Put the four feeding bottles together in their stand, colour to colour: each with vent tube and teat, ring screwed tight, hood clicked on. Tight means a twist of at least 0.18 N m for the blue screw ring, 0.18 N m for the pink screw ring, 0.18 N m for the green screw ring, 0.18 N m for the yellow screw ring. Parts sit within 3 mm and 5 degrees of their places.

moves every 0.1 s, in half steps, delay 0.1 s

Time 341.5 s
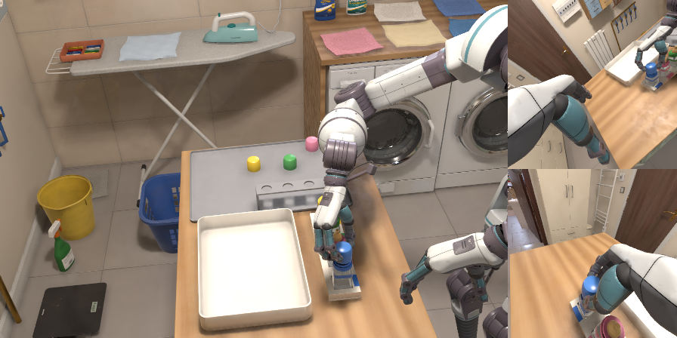C537 R545780522528591471427500431040t522527653i534588654m508588654e574754666 L582730439500600500599500486119t521514652i530370654m506370654e713711408

hold
hold
R501502503501500503500
R503506503503500503500
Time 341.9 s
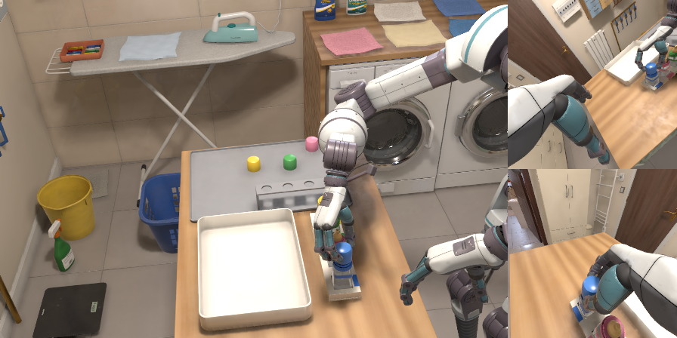C537 R545780522527592471427500431040t522527653i534588654m508588654e574754666 L582731439500600500599500486119t521514652i530370654m506370654e713711408

hold
hold
hold
R500508500
R500516500
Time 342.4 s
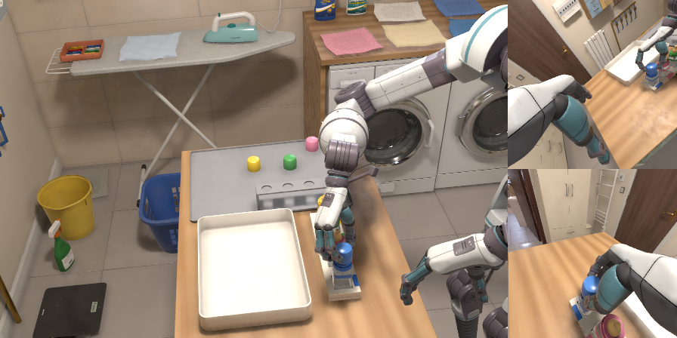C537 R545781522527592472427500431040t522527653i534588654m508588654e574754666 L582731439500600500599500486119t521514652i530370654m506370654e713711408

R500520500
R498518499
R500512500
hold
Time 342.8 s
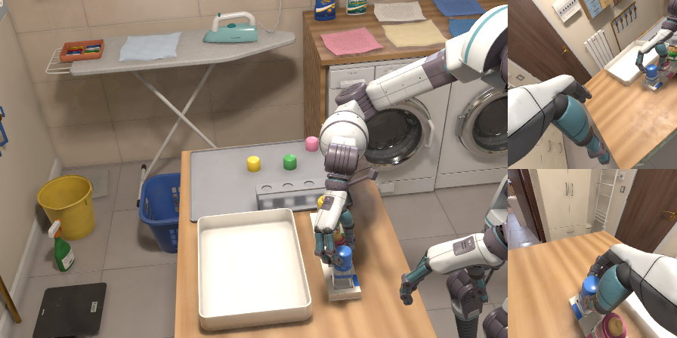C537 R545784522527592472427500431040t522527653i534587654m508588654e575755667 L582730439500600500599500486119t521514652i530370654m506370654e713711408

hold
hold
R500500500
R500492500499500502500
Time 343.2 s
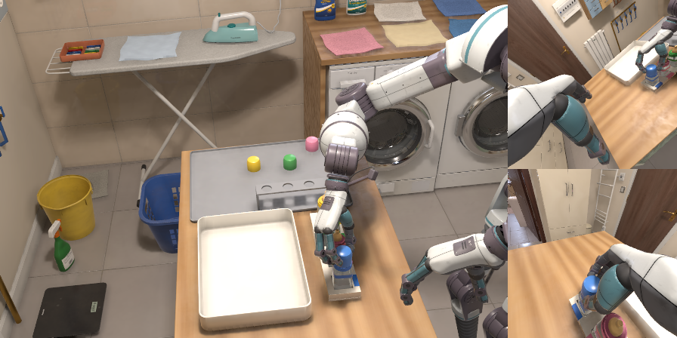C537 R545784522527592472427500431040t522527653i534588654m508588654e575755667 L582731439500600500599500486119t521514652i530370654m506370654e713711408

R500490500
hold
hold
hold
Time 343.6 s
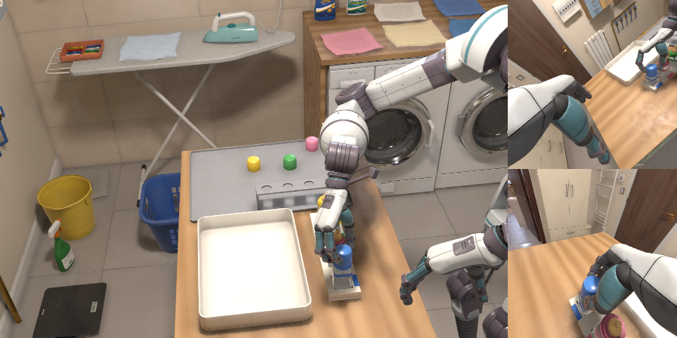C537 R545783522526592471427499431040t522527653i534588654m508588654e575755667 L582730439500600500599500486119t521514652i530370654m506370654e713711408

hold
R500506500t502530491i498485496m500484494
R500510500502500501500t502524494i499488497m500487496
R500508500t500508499i500496500m500496499
Rt500499500i500501500m499500500
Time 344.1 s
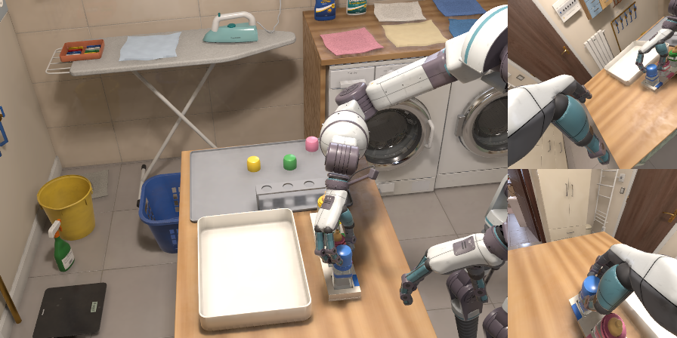C537 R545784522526593472427499431040t522527653i534587654m509588654e575755667 L582731439500600500599500486119t521514652i530370654m506370654e713711408

Rm500501500
Rt500499500i500501500m500501500
Ri500501500m500501500
Rt500498500i500503500m500503500
Rt500494500i499507500m500506500
hold
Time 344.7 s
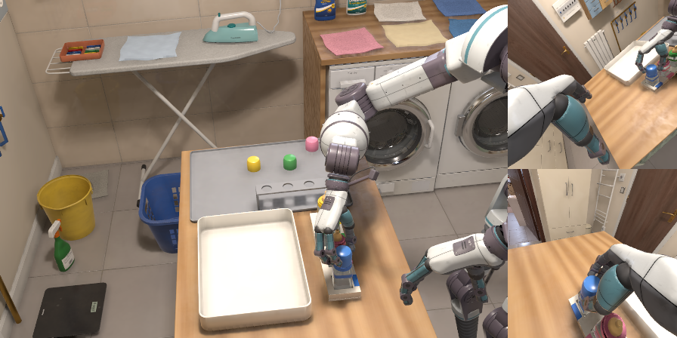C537 R545784522526593472427499431049t522523653i534592655m508593655e575755667 L582731439500600500599500486119t521514652i530370654m506370654e713711408

Rt500497500i500503500
hold
Rm501500500
R500496500t500499500i500501500m501501500
R500476500t500498500i500502500m500502500
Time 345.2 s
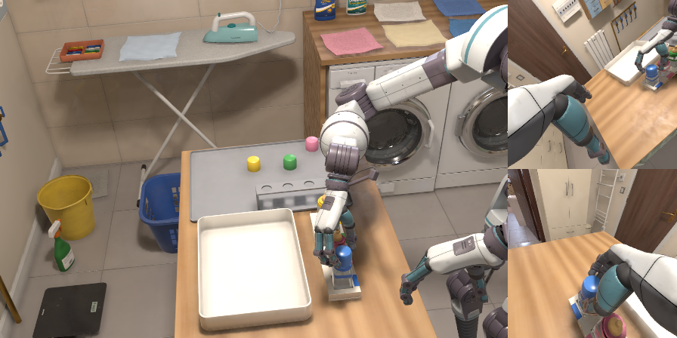C537 R545784522526593472427499431056t522520653i534596655m509596655e575755667 L582731439500600500599500486119t521514652i530370654m506370654e713711408

R500454500
R500446500i500502500
R500452500500500500500
R500472500
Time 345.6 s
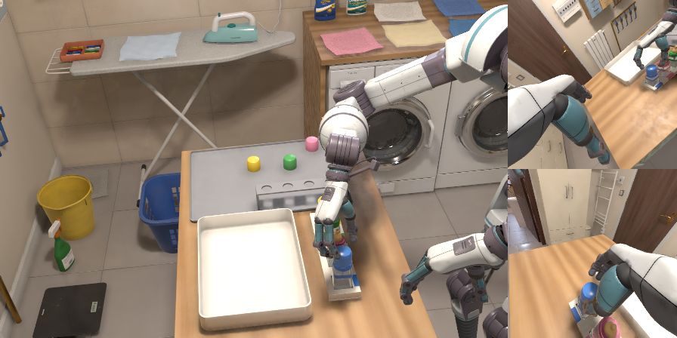C537 R545774522525593472427499431059t522518653i534598655m509598655e573752666 L582731439500600500599500486119t521514652i530370654m506370654e713711408

R500490500
hold
hold
hold
Re512520492
